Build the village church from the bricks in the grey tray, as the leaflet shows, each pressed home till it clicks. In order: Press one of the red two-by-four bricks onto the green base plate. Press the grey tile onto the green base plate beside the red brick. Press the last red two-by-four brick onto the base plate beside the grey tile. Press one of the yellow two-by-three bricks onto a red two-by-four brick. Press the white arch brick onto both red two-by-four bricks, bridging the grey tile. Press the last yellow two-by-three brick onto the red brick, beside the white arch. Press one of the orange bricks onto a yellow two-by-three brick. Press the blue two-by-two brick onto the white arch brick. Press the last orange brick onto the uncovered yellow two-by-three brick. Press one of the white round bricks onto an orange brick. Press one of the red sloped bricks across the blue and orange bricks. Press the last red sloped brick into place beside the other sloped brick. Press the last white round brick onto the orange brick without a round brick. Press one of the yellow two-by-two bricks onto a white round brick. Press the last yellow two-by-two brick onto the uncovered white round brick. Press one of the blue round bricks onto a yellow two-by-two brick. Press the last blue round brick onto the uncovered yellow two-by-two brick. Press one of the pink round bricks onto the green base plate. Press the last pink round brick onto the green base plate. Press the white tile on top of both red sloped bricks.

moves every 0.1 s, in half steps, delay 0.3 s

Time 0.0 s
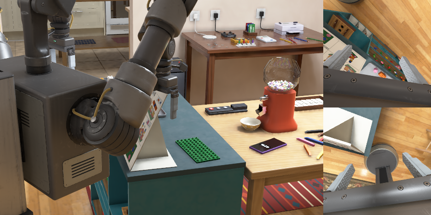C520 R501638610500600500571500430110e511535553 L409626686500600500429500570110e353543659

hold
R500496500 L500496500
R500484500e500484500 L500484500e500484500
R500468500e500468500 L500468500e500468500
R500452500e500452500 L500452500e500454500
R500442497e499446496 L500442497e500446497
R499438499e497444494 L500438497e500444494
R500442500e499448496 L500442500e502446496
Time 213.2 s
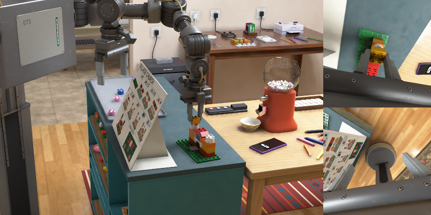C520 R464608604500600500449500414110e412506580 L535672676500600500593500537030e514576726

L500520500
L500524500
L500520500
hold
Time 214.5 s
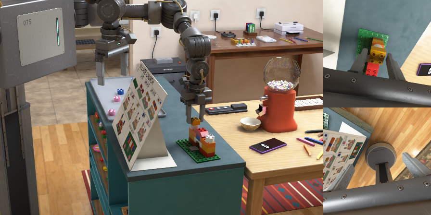C520 R465608604500600500449500414110e411506580 L536673676500600501593500537044e514577725

L500464503
L495456510500498500500
L490460518500496500500e496472525
L479472539500494500500e493480548
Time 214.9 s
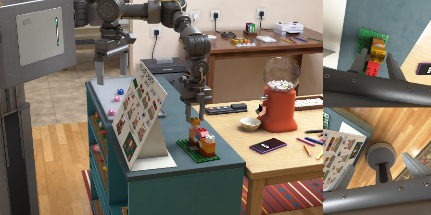C520 R465608604500600500449500414110e411506580 L536670676500600501593500537044e514575726

L470484561500492500500e488486572
L456498588500488500500e479500594
L452506603500484500500e471502607
L444514613500482500500e463512615
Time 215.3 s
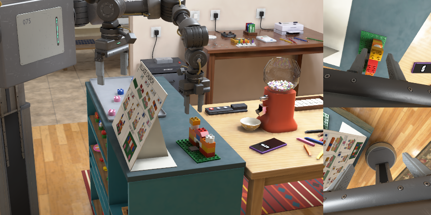C520 R464608603500600500449500414110e412505580 L532664682500600501591500540044e512571734

L444516616500482500500e456510613
L443522614499482501500
L444522613499482501500
L443524614501482501500
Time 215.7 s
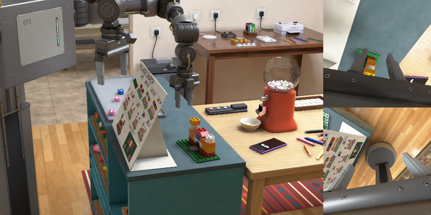C520 R464608604500600500449500414110e412505580 L523666702500600500587499550044e506573755

L443520614501484501500
L444520616501484501500
L443520614500482500500
L443522614500482500500
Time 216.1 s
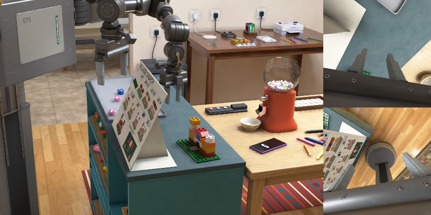C520 R465608604500600500449500414110e412505579 L513670724500600500580500560044e494576775

L443522614500482500500
L446522612500484500500e392514575
L447524607500484500500e391518565
L455526592500486500500e406514552
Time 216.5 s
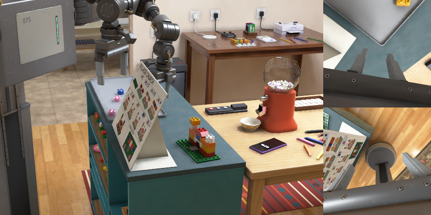C520 R464608604500600500449500414110e412505579 L502674745500600500573500568044e476578793

L462526577500488500500
L471526560501490499500
L480524543
L486522526500496500500
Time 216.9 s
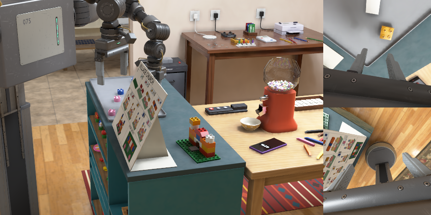C520 R464608604500600500449500414110e412505580 L493679763500600500567500575044e458580803

L491520517
L497514508
hold
hold
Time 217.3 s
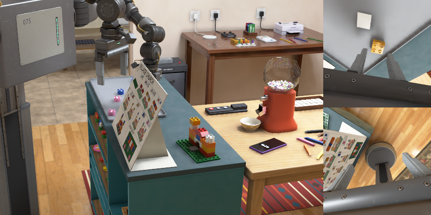C520 R464608604500600500449500414110e412505580 L491683770500600500564500577044e454580805

L499498499
hold
L499506499
L500516497500498500500
L501528499
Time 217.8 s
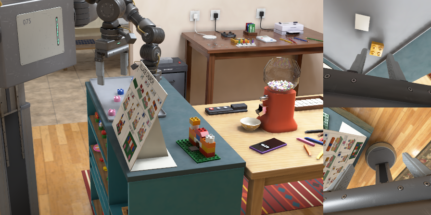C520 R464608604500600500449500414110e412505580 L490684770500600500564500577044e454580805

L501534499e532494487
L500536500e533492485
L499530499e529494487
L500520500
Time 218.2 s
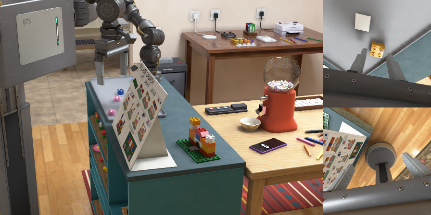C520 R464608604500600500449500414110e412505580 L491688770500600500563500577044e457580804

hold
hold
hold
L500500500500500500460
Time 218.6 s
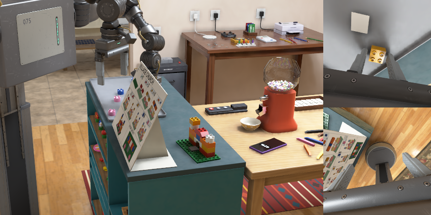C520 R465608604500600500449500414110e412505580 L491693770500600500563500577044e461579802

L500500500500500500460
L500500500500500500460
L499500499500500500465
hold
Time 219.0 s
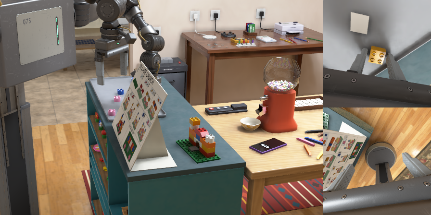C520 R464608604500600500449500414110e412505580 L491693770500600500563500577035e461579802

hold
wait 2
L500480500
L500462500
L504450493
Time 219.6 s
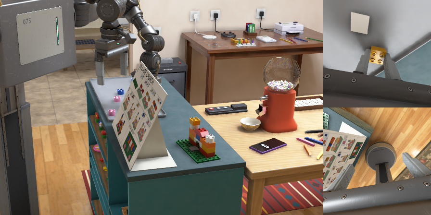C520 R464608604500600500449500414110e412505580 L490693770500600500563500577030e461579802

L506452483501502499500
L517456462503506500500
L526460443501508501500
L541464418501510501500
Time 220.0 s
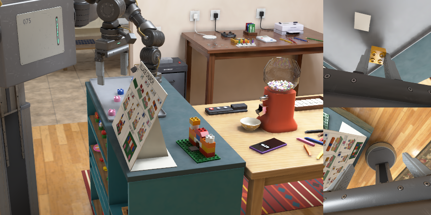C520 R464608604500600500449500414110e412505580 L491685768500600500564500577030e457578804

L545466402500512500500
L551470391500512500500
L551472388499514501500
L553476387500514500500
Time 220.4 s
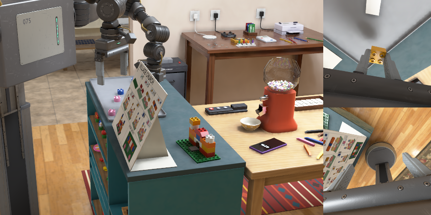C520 R464608604500600500449500414110e412505580 L497678755500600500568499573030e467579798

L551476386500514500500
L553476384500514500500e592492411
L551476386500514500500e585490403
L553476387500514500500e579488398
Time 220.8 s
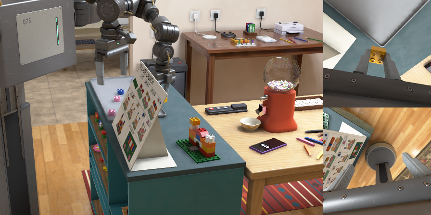C520 R464608604500600500449500414110e412505580 L507673734500600500574500567030e485579785

L551476388500514500500e569488399
L551478388500512500500e564476393
L553476387499512499500e556468390
L551474386499514499500
